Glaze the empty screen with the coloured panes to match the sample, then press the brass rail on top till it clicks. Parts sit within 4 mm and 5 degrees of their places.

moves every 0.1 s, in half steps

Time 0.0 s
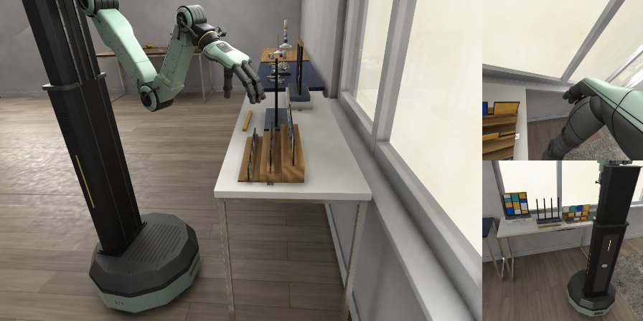C528 R500566475516599501572489432115t519487648i527625649m505626650r484626645e420577526

hold
R502500508t500503501i500496501m500496500r500496500
R507500520t500507501i500493501m500493500r500493500
R514502541500498502500t500510501i500491500m500490500r500491500
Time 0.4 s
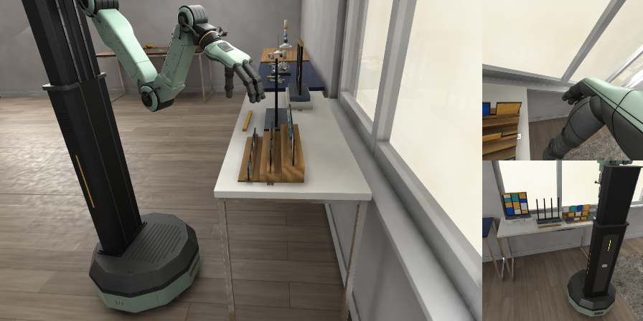C528 R501566477516599501572489432107t520493649i527619650m505620650r484620645e420577527

R521502563498496504500t500510500i500491500m500490500r500490500
R528502583498494506500t500510500i500491500m500490500r500490500
R533502594498490508500t500510500i500490500m500490500r500489500
R537502600499484510500t500510500i500490500m500489500r500489500
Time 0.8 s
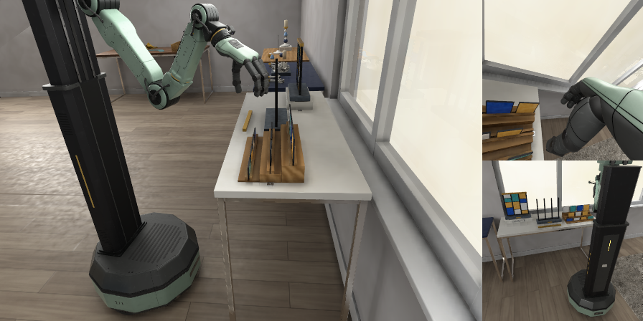C528 R506566493512599500576491435084t520504649i527607650m505608650r484608645e424578535

R537502600499480512500t500511500i500490500m500489500r500489500
R535500600499478514500t500510500i500490500m500489500r500490500
R533500600499476512500t500510500i500489500m500490500r500490500
R533500600500474508500t500509500i500489500m500490500r500490500
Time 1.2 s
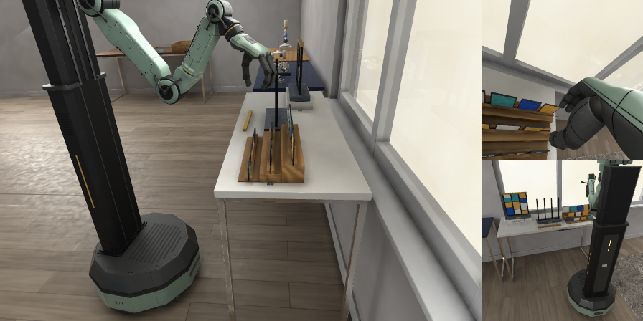C528 R515567518502600499587498451054t520519649i527592650m505592650r484593645e431576544

R531500601500472506500t500509500i500489500m500489500r500489500
R527496599500472502500t500509500i500489500m500489500r500489500
R527494601502470500500t500510500m500489500r500489500
R525492601502468500500t500511500i500494500m500495500r500495500
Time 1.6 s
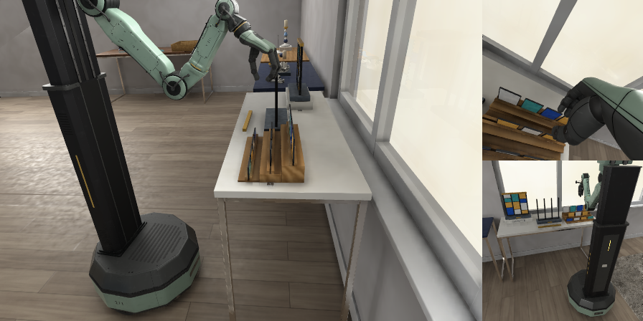C528 R521566541500600499596500471029t520531649i527580650m505578650r484579646e435574552

R521490601502470500500t500504500i500495500m500496500r500496500
R513484601502470498500t500504500
R507476602502470498500t500504499i500497499m500498499
R495464594502472492500t501511497i500494498m500496499
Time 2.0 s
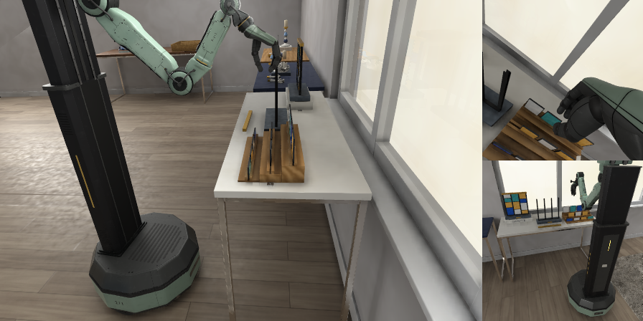C528 R523562563501600500600499494019t520537648i527574650m505576649r484576646e438572560

R483456587503474482500t500501500i500501500m500499500
R474452575505476476500m500501501
R469450564505480472500i500503501
R465450554506484470500m500501500
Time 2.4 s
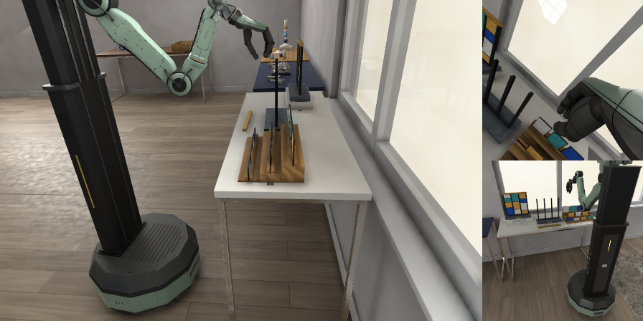C528 R518551579520598503597480510019t520537649i527576650m505576650r484576646e435574566

R465450550506486468500t500499500
R465448550506488468500
R463444554506490470500
R465448550505492476500
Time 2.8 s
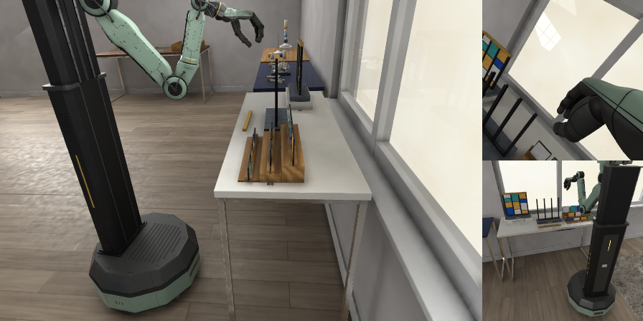C528 R511538591542590510588457517020t520537649i527576650m505576650r484576646e429579570

R472456542503494484500
R482468531502498492500
R489478519
R495488510
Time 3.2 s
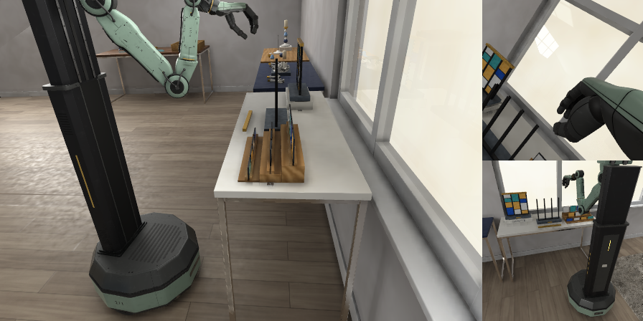C528 R507532597547587511586451518020t520537649i527576650m505576650r484576646e429578574

R498496502502498500500
R498498500
R500500498500500500500
R500500500
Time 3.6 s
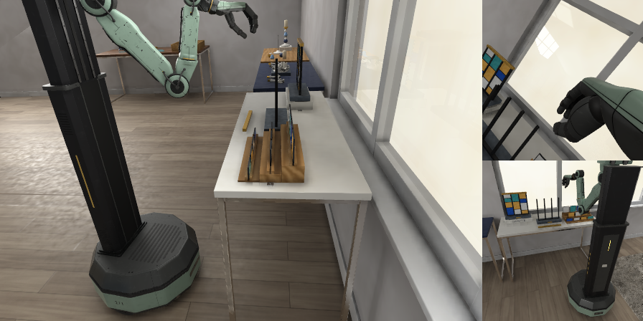C528 R507532597547587512585451518020t520537649i527576650m505576650r484576646e429578574

hold
hold
hold
R500502498
R500510492
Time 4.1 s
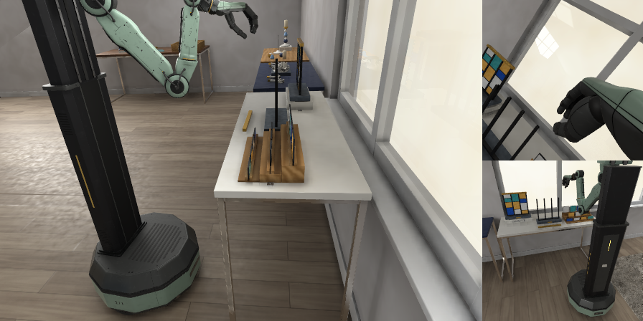C528 R507532597547587512585451518020t520537649i527576650m505576650r484576646e429578574

R499524482
R498546466500502502500
R499566450498504504500
R499580440498506506500
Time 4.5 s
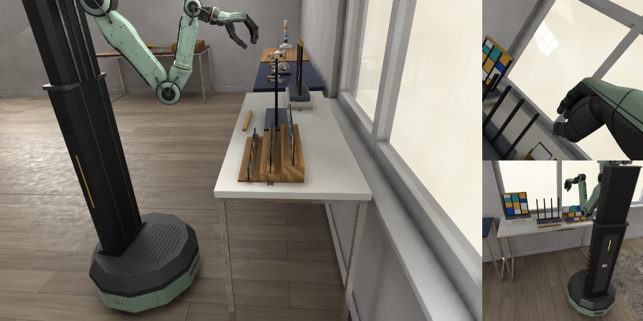C528 R507544588546588510587453517020t520537649i527576650m505576650r484576646e421584569

R499586438498510506500
R499590436496512504500
R499590436496512500500
R497590436498514498500
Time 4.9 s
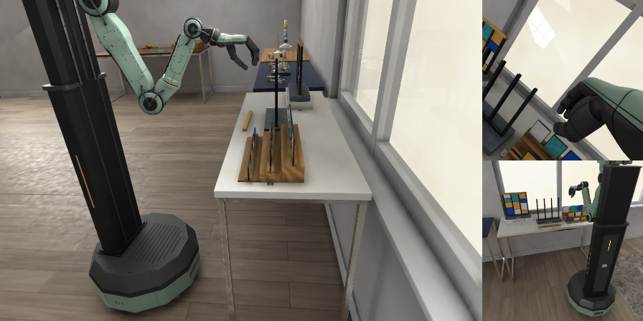C528 R507563574544590505589455510020t520537649i527576650m505576650r484576646e404592563

R497590436498516498500
R497590436498516498500
R499588438498516498500
R499590436500516502500
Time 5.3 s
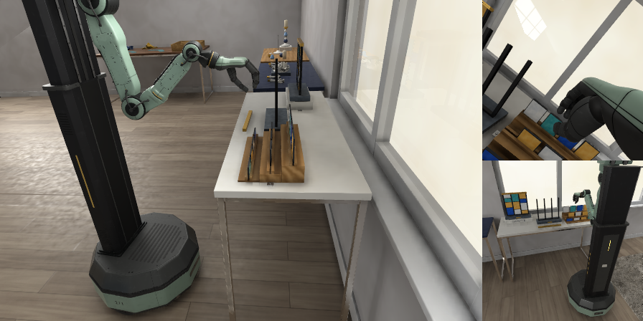C528 R506583560545589499589455500020t520537649i527576650m505576650r484576646e386596562

R499590436500514506500
R501588436501514512500
R503586436501512520500
R505584438502510530500
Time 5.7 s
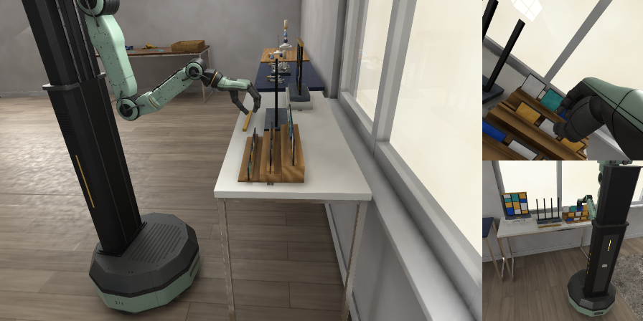C528 R506603545534594497594466491020t520537649i527576650m505576650r484576646e381596561

R505582440504510536500
R505580442504510536500
R503578444504506532500
R501570452503504524500
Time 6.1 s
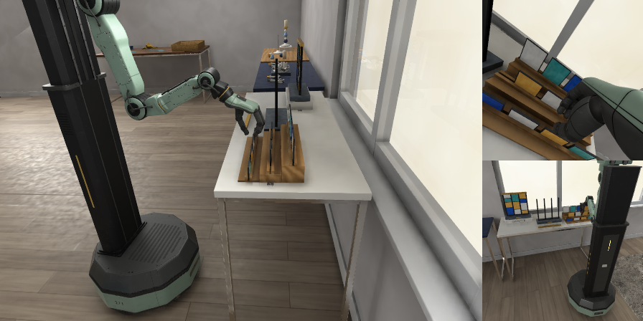C528 R506621533509600499598491485020t520537649i527576650m505576650r484576646e391595557

R502558464501502516500
R501542478498502508500
R499526490
hold
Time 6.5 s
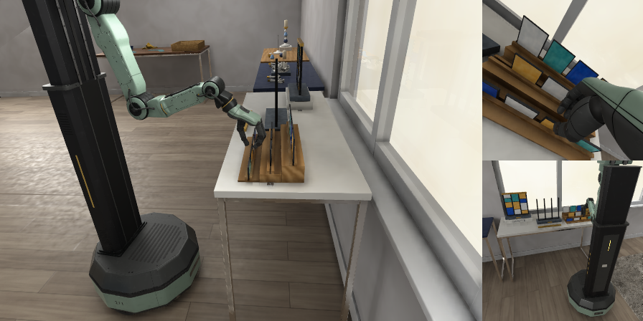C528 R506629529503600499599497484020t520537649i527576650m505576650r484576646e394594555

R500502498
hold
R500500500
hold
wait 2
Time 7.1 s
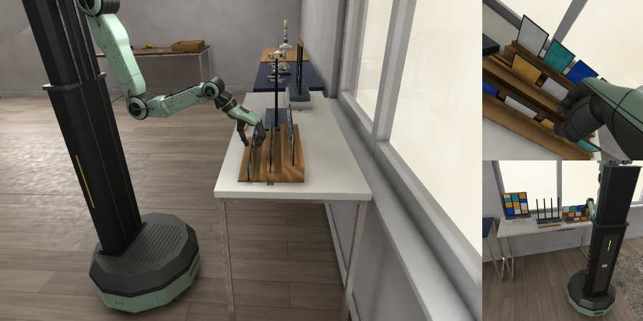C528 R506629528504600499599496484020t520537649i527576650m505576650r484576646e394594555

R502508500
R502518500
R502528500
R500534500t500502500i500498500m500498500r500498500
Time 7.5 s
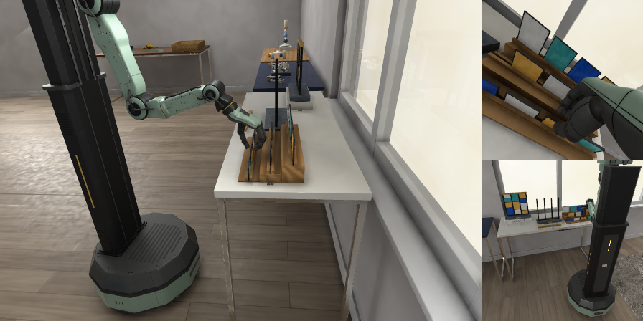C528 R506632528504600499599496484020t520537649i527576650m505576650r484576646e394594555

R500530500t500505500i500495500m500495500r500495500
R500520500t500505500i500495500m500495500r500495500
Rt500505500i500494500m500495500r500495500
R498502500t500504500i500494500m500495500r500495500
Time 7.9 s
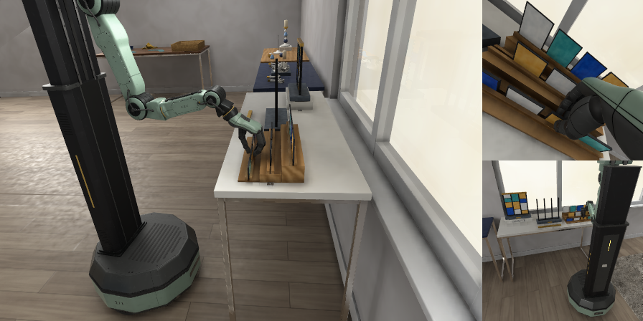C528 R506637528504600499599496484009t520542649i527570650m505570650r484571646e393594556

Rt500504500i500494500m500495500r500495500
Rt500499500i500494500m500495500r500494500
Rt500501500i500497500m500499500r500499499
Rt501509497i500497498m500499499r500498499
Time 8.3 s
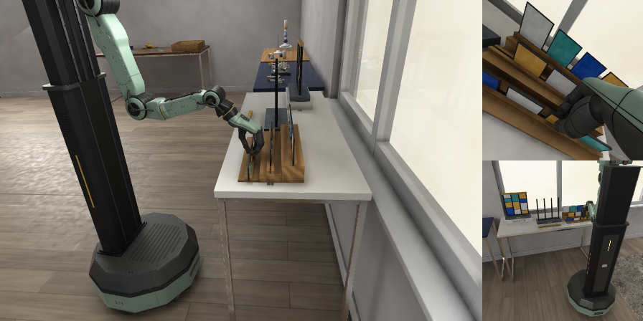C528 R506637528504600499599496484004t520541649i527564651m505565650r484566646e393594556

R500498500t501517494i500495497m500498498r500498499
R500488500t502521493i500491496m500496498r500498499
R502472500t502518494r501497499
R502450500
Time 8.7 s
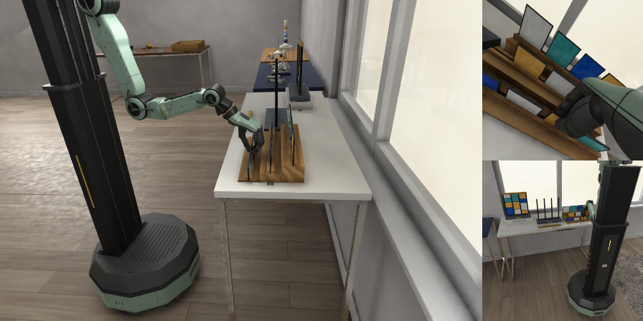C528 R506635528504600499599496484001t520545648i528564650m505566650r484567646e393594556

R500428502500500496500
R500410508497500490500t501517494
R503402518495500480500i498489496r500498499
R506408534495500472500
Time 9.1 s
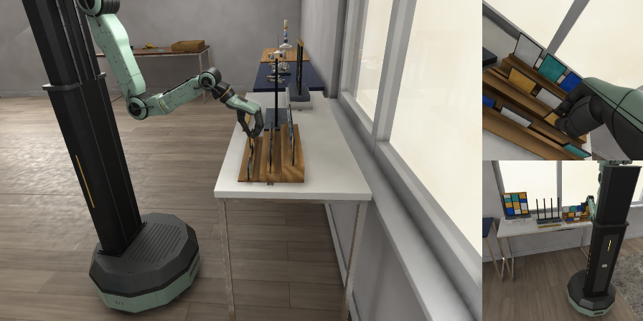C528 R507616530512599497598487484001t520545648i528565650m505565650r484566645e393594556

R507418548496498468500
R505426560496498466500
R504430568498498466500
R502432574500496468500
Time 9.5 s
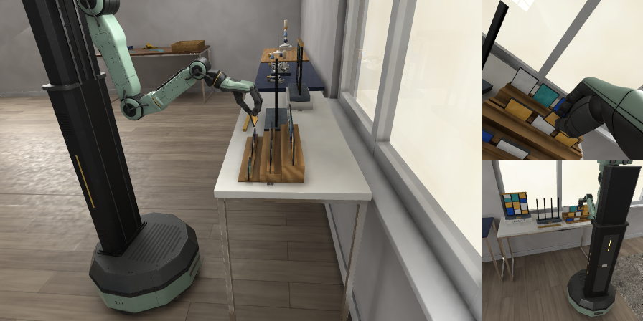C528 R509601540533594494593466485001t520545648i526565650m505565650r484565645e385596560

R502432576503496474500
R506432578505496486500
R510434580508496494500
R516436581508496498500
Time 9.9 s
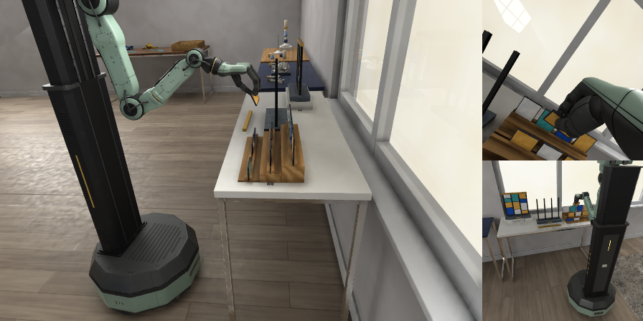C528 R511584560548588498587452486001t520545648i526565650m505565650r484565645e385596562

R522440581508496500500
R528442583508494502500
R532446582508494502500
R538448582507496510500
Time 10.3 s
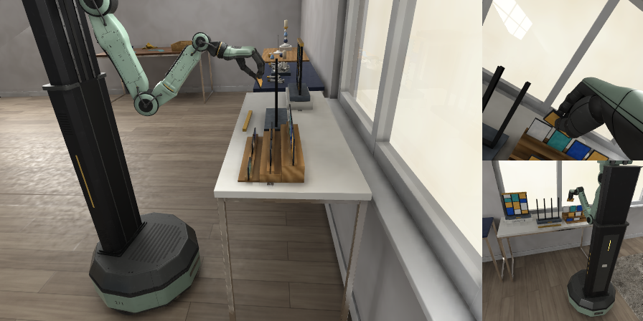C528 R516571578548588505587453487001t520545648i526565650m505565650r484565645e399593566

R542452582503496518500
R546458578499498524500
R546464572497498528500
R544466568498498530500
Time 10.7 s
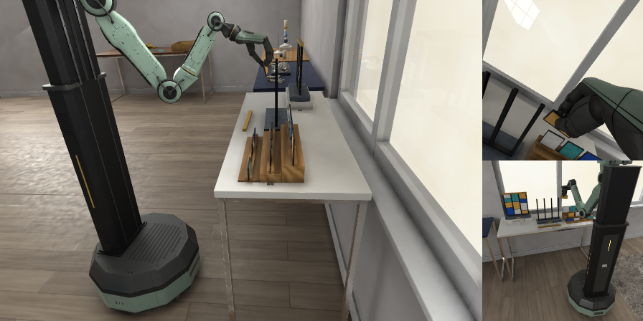C528 R524563593535594506593466487001t520545648i526565650m505565650r484565645e423582576

R543468566496498530500
R546470570493500528500
R550472571493500524500
R548478568495500520500
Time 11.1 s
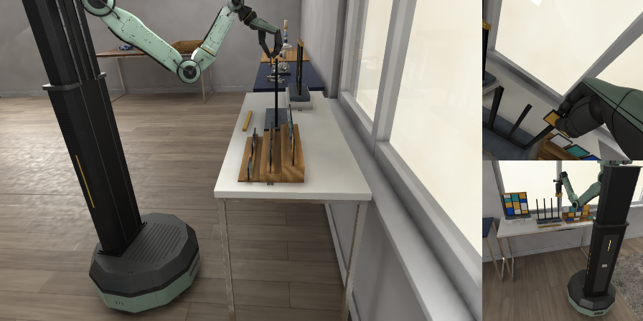C528 R535556610510599501599490489001t520545648i526565650m505565650r484565645e442564588

R537490554497500512500
R526502537
R513512517t500516494i500488495m501496498r499500500
R502514504
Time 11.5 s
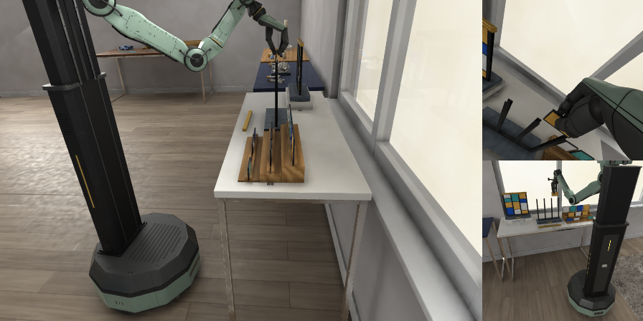C528 R540556619504600499599496489001t520545648i526565650m505565650r484565645e447556594

R500510500
hold
hold
hold
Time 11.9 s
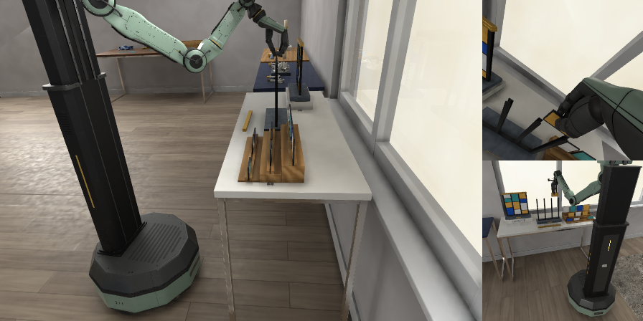C528 R541557619505600500599495489001t520545648i527565650m506565650r483566645e446557593

hold
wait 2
R498506498498496500500
R498512498498496498500m500496498r501498500
R498518498498496496500
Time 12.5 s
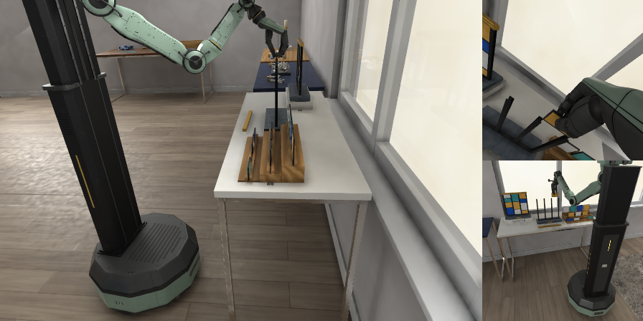C528 R540559619505600499599495491001t520545648i527565650m506565650r483566646e446558593

R498522500
R498524500
R500530500
R500546500
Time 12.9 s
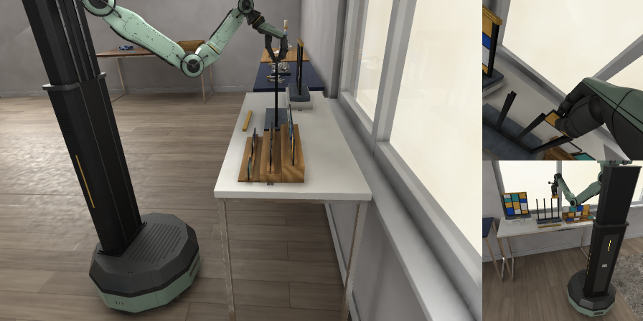C528 R540564619507600498599493492001t520545648i527565650m505565649r484565646e443562592

R500566498502500500500
R500586498
R500596498502500498500
R500600498
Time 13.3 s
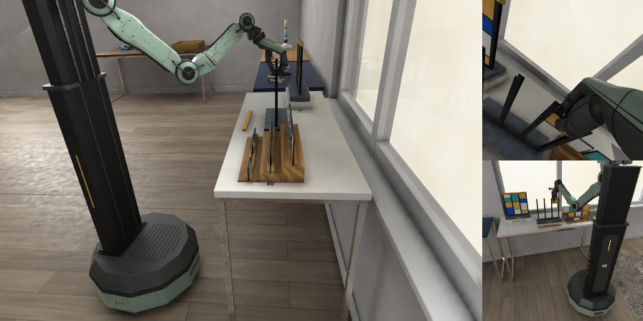C528 R540582619507600499599493492001t520545648i527565650m505565649r484565646e436569589

R500600498
R500600498
R500602498
R498602498
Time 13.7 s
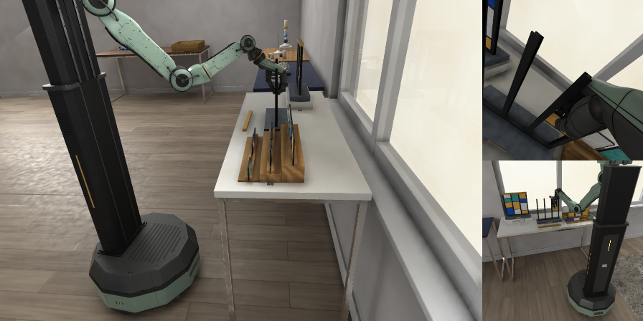C528 R540604619507600499599493492001t520545648i527565650m505565649r484565646e430575586

R500598498
R500588498
R500574498
R500554498
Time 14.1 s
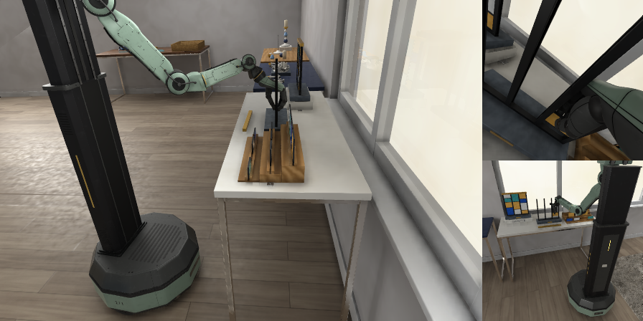C528 R540624619507600499599493492001t520545648i527565650m505565649r484565646e426578585

R500536498t500512496i500491497m500497499r500498499
R500520498t500504499i500497499m500499500r500499500
R500510500t500499500i499500500m500501500r500501500
R500504500i500501500
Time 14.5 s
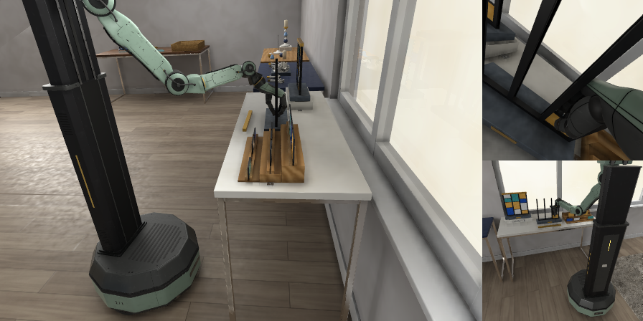C528 R540630619507600500599493492003t520544649i527566650m505566650r484565646e426578585

Rm500501500r500502500
Rt500499500i500501500m500501500r500502500
Rt500497500i500503500m500503500r500504500
Rt500493500i500509499m500508500r500508500
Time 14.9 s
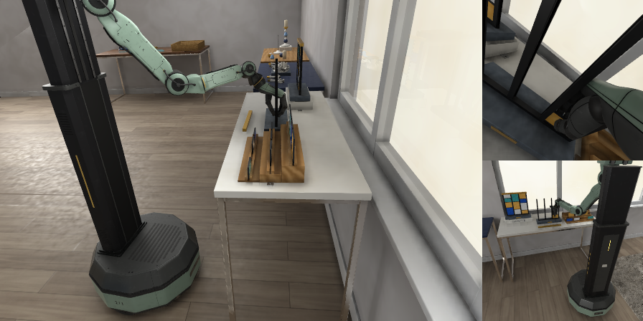C528 R540630619507600500599493492005t520542649i527567650m505567650r484567646e426578585

Rt500493500m500508500r500509500
Rt500496500r500506500
R500498500t500499500
R500488500t500501500
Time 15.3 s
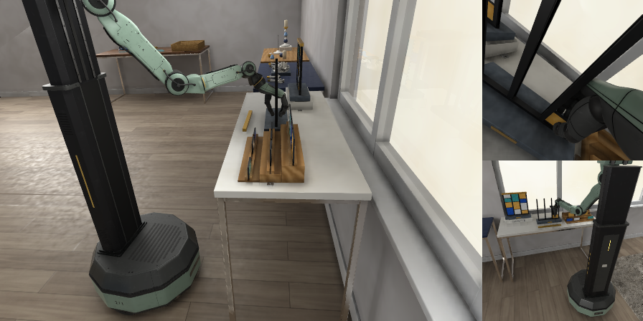C528 R540630619507600500599493492020t520536649i527575649m505575650r484576646e426578585

R498472500
R488454501
R476442501
R452450503
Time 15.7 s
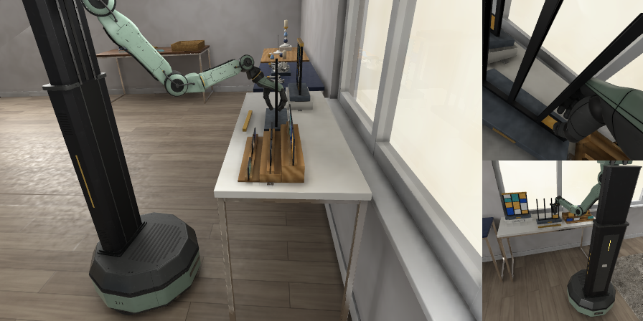C528 R538621619508600500599492492020t520537649i527576649m505575650r484577646e424579584

R432466506
R422476506
R422480502
R427480486502500498500
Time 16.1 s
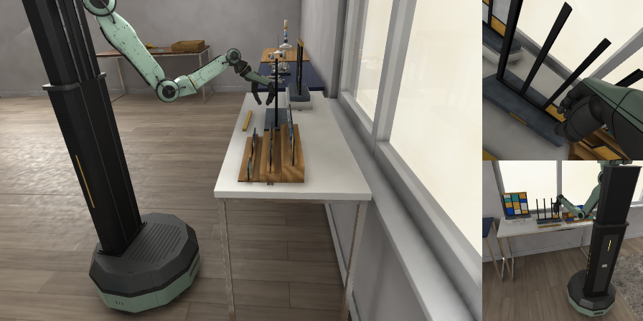C528 R522614620508600500599492492020t520537649i527576649m505575650r484577646e413586583

R436478465504500492500
R449476435507500484500
R461474412509502476500
R475476399508502470500
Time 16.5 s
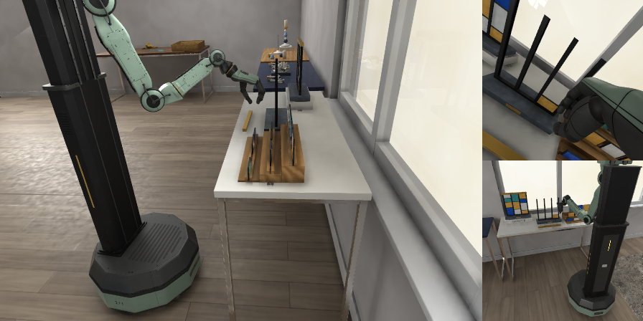C528 R511608608521598504598480491020t520537649i527576649m505575650r484577646e396593573

R487480397508502466500
R499482398504504468500
R509484397499506474500
R521488397495506486500
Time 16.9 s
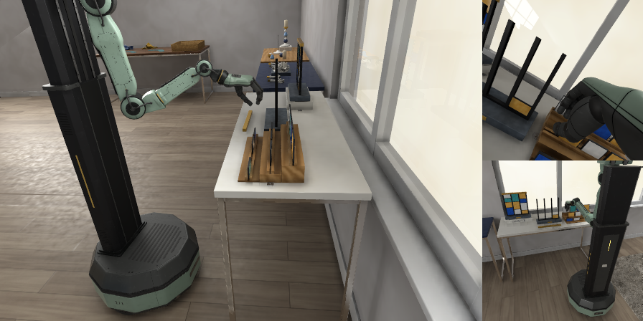C528 R511604588541591508591460488020t520537649i527576649m505575650r484577646e381596565

R531494398492506498500
R537502402491508513500
R539506404493506526500
R539510408496506532500
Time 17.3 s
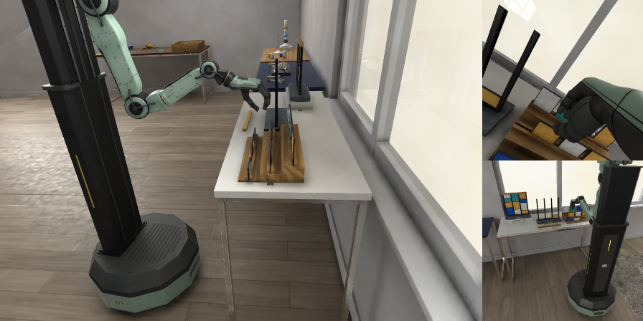C528 R517604566538593501592463486020t520537649i527576649m505575650r484577646e391595563

R538514414496504534500
R534524418498504534500
R532532420500502532500
R525540437499502522500
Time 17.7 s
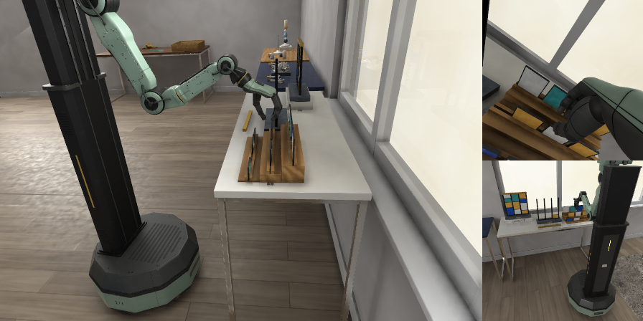C528 R524608547513599499598487484020t520537649i527576649m505575650r484577646e411589557

R516542459501502512500
R505534480500502506500
R502522494
R500512500
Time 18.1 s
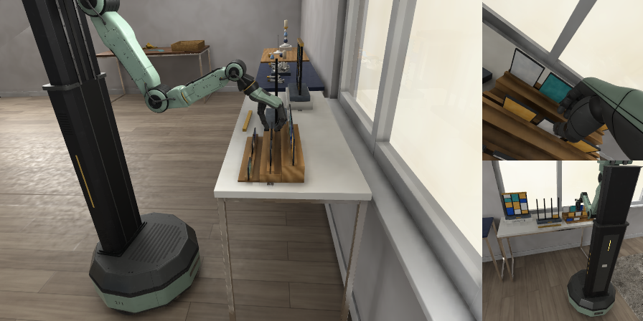C528 R527617539503600500599497483020t520537649i527576649m505575650r484577646e414587555

hold
hold
hold
hold
R500508500
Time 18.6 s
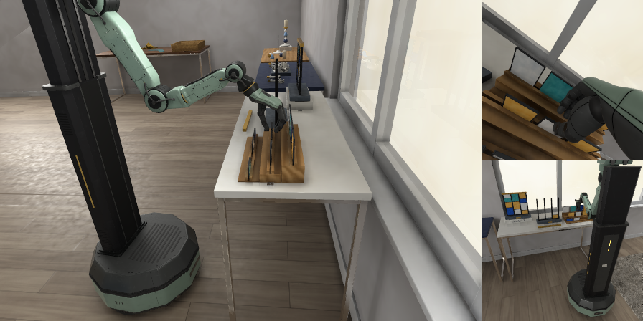C528 R527617539504600500599496483020t520537649i527576649m505575650r484577646e414587555

R500518498
R500530498
R502536500t500501500m500499500r500498500
R500530500t500505500i500497500m500495500r500494500
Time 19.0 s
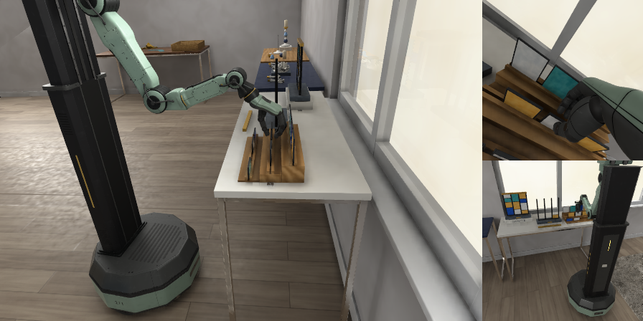C528 R527624539503600500599497483019t520537649i527576649m505575650r484575646e413588555

R500518500
R500508500t500504500i500497500m500495500r500494500
Rt500504500i500496500m500495500r500494500
Rt500504500m500495500r500494500
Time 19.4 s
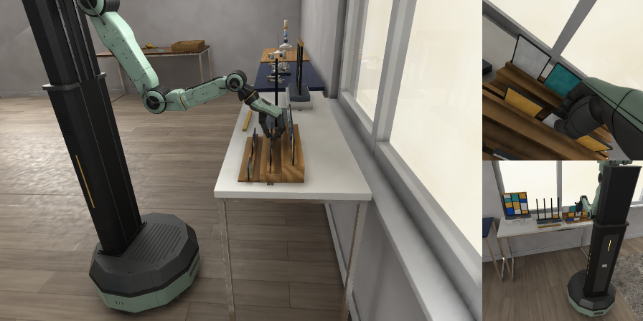C528 R527626539504600500599496483008t520543649i527571650m505568650r484568646e412588555

Rt500499500i500496500m500495500r500497500
Ri500496500m500495500r500500499
Rm500500499
Ri500496501m500501500
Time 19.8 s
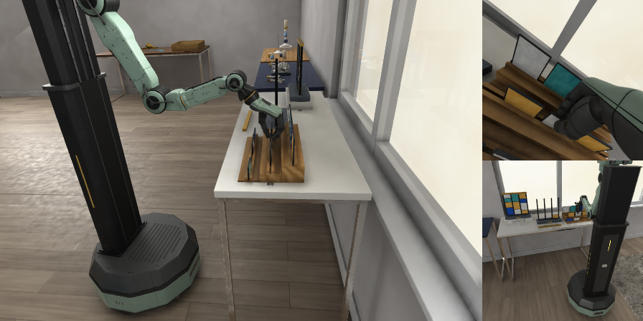C528 R527626539504600500599496483006t520540649i527567650m505565650r484567645e412588555

Ri500496500
R500498500t500502500i500498500
R500488500t500508498i500497498m500498499r500499500
R500472500t501515496i500494497m500496498
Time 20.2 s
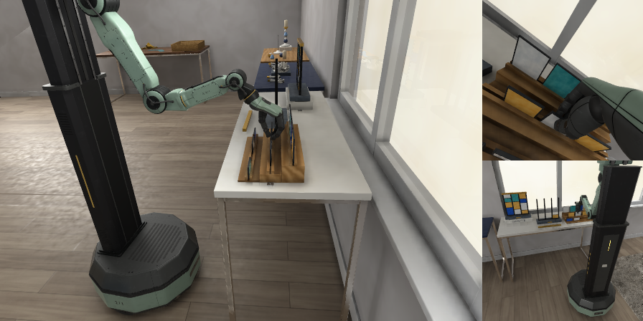C528 R527624539504600500599496483003t520543649i527564650m505566650r483567645e412588555

R500448500t502518494i500492496m500494497r501498499
R500428500500500498500r501497499
R500410504497498488500i499490496m501494497
R501400510497498480500i499489496r500499500
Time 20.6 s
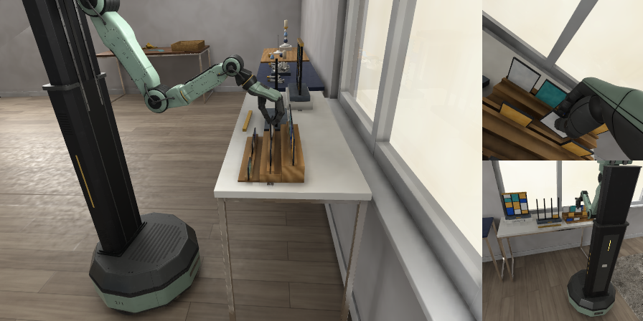C528 R528610539508600499598492484001t520545648i527565649m505565650r484565645e414587555

R503402520497500472500
R506406530496500468500
R508416542498498466500
R513422551498498466500
